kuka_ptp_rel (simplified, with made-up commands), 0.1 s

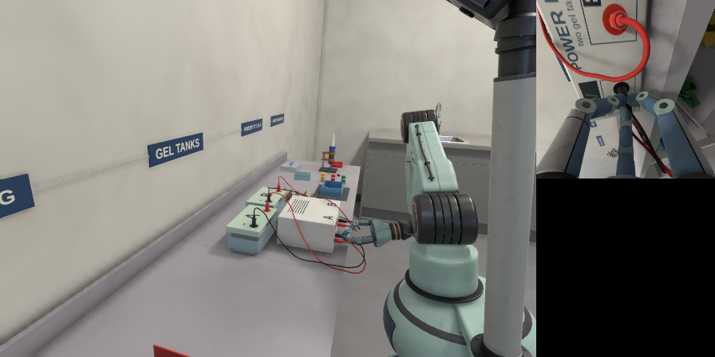R joints 90 56 134 82 86 23, 177 -270 45, 96 16 -21, -27 53 -81, 1, tips 0 -8 145, 8 5 145, -7 5 145. Torso joints 220. Base. Camera 163 737 542, 28 -91 -29, -95 -31 3

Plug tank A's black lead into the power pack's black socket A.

PTP_REL {A1 1.95, A2 0.29, A3 -0.17, A4 -1.94, A5 -0.24, A6 -0.08}
GRIP(0.0)
SET_thumb({thumb_x 0.0, thumb_y -6.4, thumb_z 2.3})
SET_index({index_x 6.6, index_y 4.2, index_z 2.3})
SET_middle({middle_x -6.9, middle_y 4.1, middle_z 2.3})
